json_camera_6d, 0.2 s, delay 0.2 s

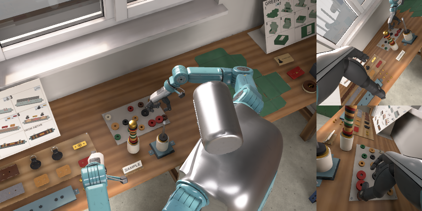R 3 31 1799, 5 79 62, -100 6 1, 28, tips 16 17 107, 16 76 108, 6 44 75. L -201 236 1306, -5 59 81, 22 79 -57, 96, tips 15 12 123, 21 -106 124, 4 -106 125. Base. Camera 1558, 4 -59 -81
{"right": {"position": [0.003, 0.031, 1.799], "rotation": [0.030, 0.616, -0.787, -0.998, 0.056, 0.005], "gripper": 0.028, "thumb": [0.016, 0.017, 0.107], "index": [0.016, 0.076, 0.108], "middle": [0.006, 0.044, 0.075]}, "left": {"position": [-0.201, 0.236, 1.306], "rotation": [0.974, -0.155, 0.168, 0.224, 0.794, -0.565], "gripper": 0.096, "thumb": [0.015, 0.012, 0.123], "index": [0.021, -0.106, 0.124], "middle": [0.004, -0.106, 0.125]}, "base": [0.000, 0.000, 0.000]}

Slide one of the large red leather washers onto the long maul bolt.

{"right": {"position": [0.006, 0.037, 1.813], "rotation": [-0.246, 0.625, -0.741, -0.969, -0.161, 0.186], "gripper": 0.028, "thumb": [0.016, 0.017, 0.106], "index": [0.016, 0.076, 0.108], "middle": [0.006, 0.044, 0.075]}, "left": {"position": [-0.201, 0.236, 1.306], "rotation": [0.974, -0.155, 0.168, 0.224, 0.794, -0.566], "gripper": 0.096, "thumb": [0.015, 0.012, 0.123], "index": [0.021, -0.106, 0.124], "middle": [0.004, -0.106, 0.125]}, "base": [0.000, 0.000, 0.000]}
